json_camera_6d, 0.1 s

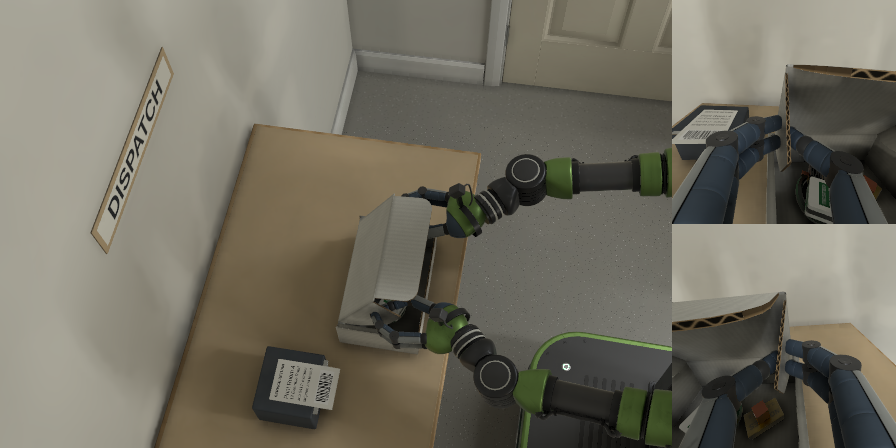R 122 -18 1624, -95 -1 30, 15 -88 45, 0, tips 0 -8 144, 12 9 146, -12 7 145. L 80 159 1538, -93 -17 33, 31 -85 42, 0, tips 0 7 144, 12 -9 146, -12 -9 146. Base. Camera 2437, -9 -47 -88
{"right": {"position": [0.122, -0.018, 1.624], "rotation": [-0.264, -0.479, -0.837, 0.149, -0.878, 0.455], "gripper": 0.000, "thumb": [0.000, -0.008, 0.144], "index": [0.012, 0.009, 0.146], "middle": [-0.012, 0.007, 0.145]}, "left": {"position": [0.080, 0.159, 1.538], "rotation": [-0.213, -0.493, -0.843, 0.311, -0.852, 0.420], "gripper": 0.000, "thumb": [0.000, 0.007, 0.144], "index": [0.012, -0.009, 0.146], "middle": [-0.012, -0.009, 0.146]}, "base": [0.000, 0.000, 0.000]}

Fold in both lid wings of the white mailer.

{"right": {"position": [0.131, -0.010, 1.635], "rotation": [-0.187, -0.475, -0.860, 0.141, -0.879, 0.455], "gripper": 0.000, "thumb": [0.000, 0.000, 0.140], "index": [0.012, -0.004, 0.141], "middle": [-0.012, 0.004, 0.144]}, "left": {"position": [0.090, 0.170, 1.553], "rotation": [-0.144, -0.480, -0.865, 0.320, -0.850, 0.419], "gripper": 0.000, "thumb": [0.000, -0.002, 0.140], "index": [0.012, 0.003, 0.142], "middle": [-0.012, -0.004, 0.144]}, "base": [0.000, 0.000, 0.000]}
